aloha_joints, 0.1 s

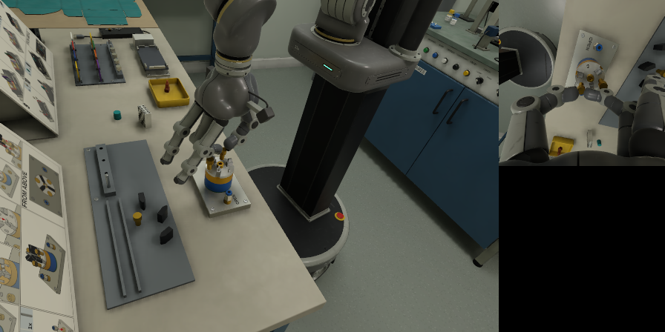R joints -13 30 10 108 -20 50 9, 543 192 938, -1 0 -100, 100 9 0, 7, tips 0 -17 158, 30 114 166, 0 13 160, -30 108 169. Torso joints 774. Base. Camera 841 601 1357, -51 -55 -66, -81 56 16
[-0.230, 0.523, 0.178, 1.880, -0.352, 0.877, 0.154, 0.05, 0.000, -0.017, 0.158, 0.030, 0.114, 0.166, 0.000, 0.013, 0.160, -0.030, 0.108, 0.169, 0.774, 0.000, 0.000, 0.000]

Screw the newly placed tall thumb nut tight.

[-0.318, 0.517, 0.069, 1.882, -0.269, 0.868, 0.554, 0.00, 0.000, -0.013, 0.156, 0.030, 0.115, 0.165, 0.000, 0.008, 0.158, -0.030, 0.108, 0.169, 0.774, 0.000, 0.000, 0.000]
